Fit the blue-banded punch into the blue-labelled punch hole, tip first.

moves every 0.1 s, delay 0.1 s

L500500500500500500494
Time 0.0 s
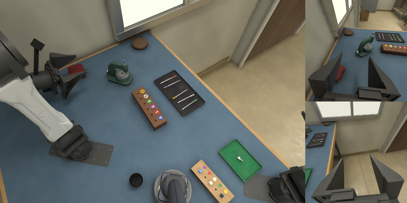C558 R617615324463534587590488543075 L440615362570540559554523419075

L502499500500501502500
L504498501501502505494
L507495502501505511500
L512493502502507516495
L516490502502509522500
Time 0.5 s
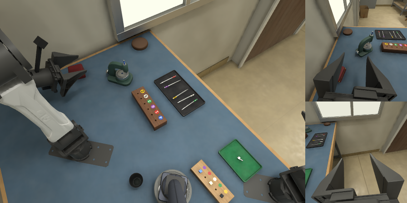C558 R617615324463534587590488543075 L442614362569546556548527417058

L519488503503510526494
L521488503503512528500
L522490502502512528494
L522490500502512528500
L522490498502512528494
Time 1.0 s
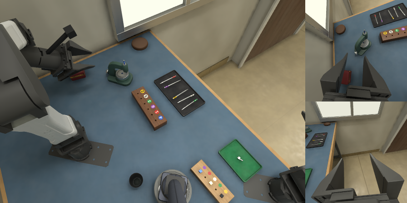C558 R617615324463534587590488543075 L453610363554571546516545412046

L523490498502512528500
L522490499502512528495
L521492500502512528500
L521494500502512527500
L522495500501512527500
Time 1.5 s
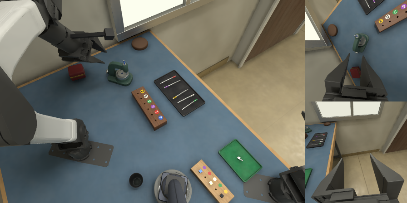C558 R617615324463534587590488543075 L463607363524589539476545414035

L521495502501512527500
L521497502502512527500
L521498502502512528500
L521499502502512528500
L522499502502512527500
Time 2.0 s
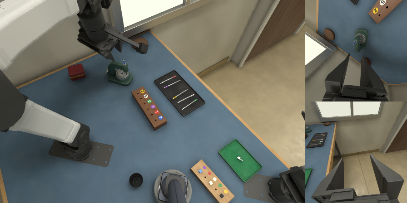C558 R617615324463534587590488543075 L474606364490591540441527424035

L521500501502512525500
L519500502502510523500
L515499502501508517500
L511499502501505512500
L507499501501503507500
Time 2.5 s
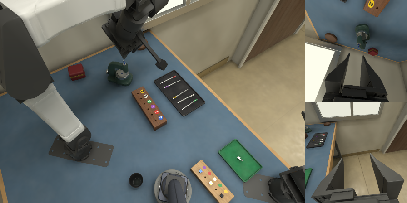C558 R617615324463534587590488543075 L483606365465582546423503436035

hold
hold
L501500502501500501497
L497503503501499501500
L493507504501498500496
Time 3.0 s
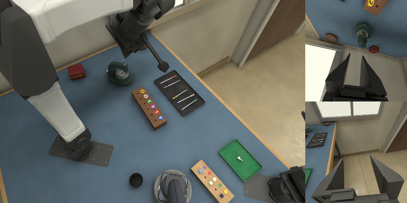C558 R617615324463534587590488543075 L483606365463580547422500437032

L490513505500497500500
L487516505500496501497
L487518506501496500500
L488519507501496500500
L488519507500496500500
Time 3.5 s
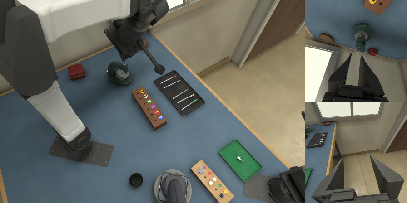C558 R617615324463534587590488543075 L479613367460580545426500433026

L489518507500497500500
L492515504
L495511501499499501497
L498506500
hold
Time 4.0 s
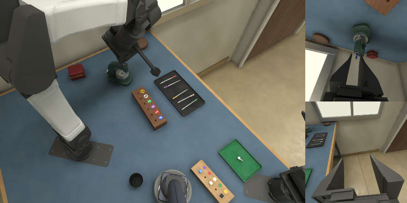C558 R617615324463534587590488543075 L475619369458580544428501430023

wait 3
L502500500500500500500
L504496499501500500477
L503496499
hold
hold
L502497502
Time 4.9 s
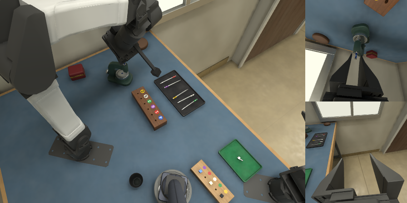C558 R617615324463534587590488543075 L476619369458579544428500430023

hold
hold
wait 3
L501493502501500500508
L501488503502500500500
L501482504503500500500
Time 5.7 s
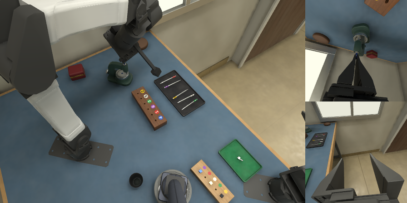C558 R617615324463534587590488543075 L476618369458579544428501430004

L500479504
L500477505504500499500
L501476505
L501476504
L500475504
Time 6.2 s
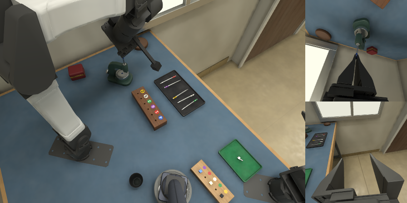C558 R617615324463534587590488543075 L476611369458579544428501431004

L500478505503499500500
L501482505
L501489505
hold
hold
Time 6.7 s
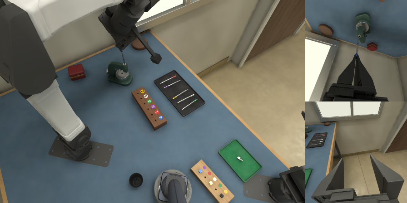C558 R617615324463534587590488543075 L476604369458579545428502431004

L500494502501500501506
L501491500501502501500
L504489496501507501500
L507489490500512500500
L511490483501520499500
L514494476502527499500
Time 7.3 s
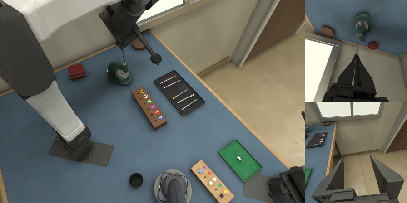C558 R617615324463534587590488543075 L478602367461579548423501436004

L516499472501531500500
L517502472501531500500
L517503472501532500500
L517504471501533501500
L517504471501533501500
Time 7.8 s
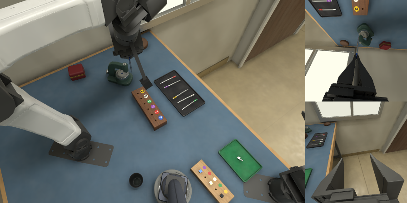C558 R617615324463534587590488543075 L485601355489578562402502480004

L518506470500533500500
L517508470500532500500
L517510469501532500500
L517510469501533500500
L518510469501533500500
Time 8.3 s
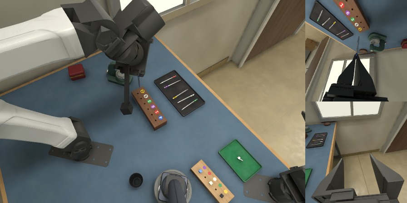C558 R617615324463534587590488543075 L494604341521577560406500534004

L517509469501533500500
L516510469501532500500
L514511471501528500500
L512514474500522500500
L509516481500514500500
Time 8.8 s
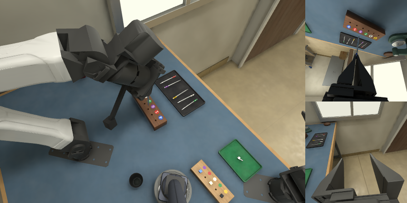C558 R617615324463534587590488543075 L501608327548577542436499576004

L506516489
L504512494
L502507497
L502503499501500500500
hold
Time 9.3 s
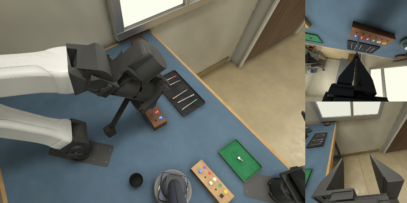C558 R617615324463534587590488543075 L504614321553577535445499584004

L501502500500500500500
hold
hold
L503505498
L505509497499500500500
L506511498498500500500
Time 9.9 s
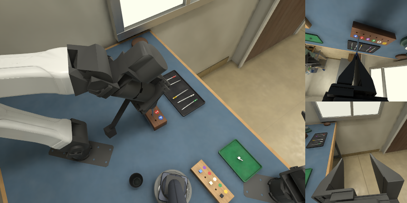C558 R617615324463534587590488543075 L505615321553577536446498584004

L506509499
L505507499
L503506499
L502505499
hold
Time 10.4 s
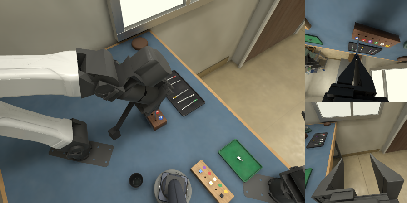C558 R617615324463534587590488543075 L507618321553577535446500584004

L501503499
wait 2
L501504499
L501506499
hold
L501504499
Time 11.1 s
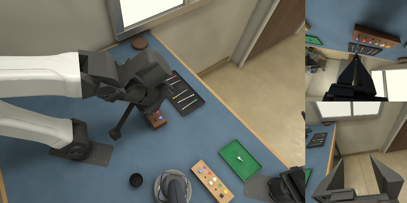C558 R617615324463534587590488543075 L507619320553578534446500584004

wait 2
L501504499
L501506499
L501508499
L501508499
L501506499
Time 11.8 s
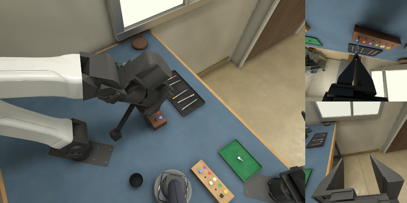C558 R617615324463534587590488543075 L507620321553578534446500584004

hold
hold
L501506499500500500509
L501510499
L501512499
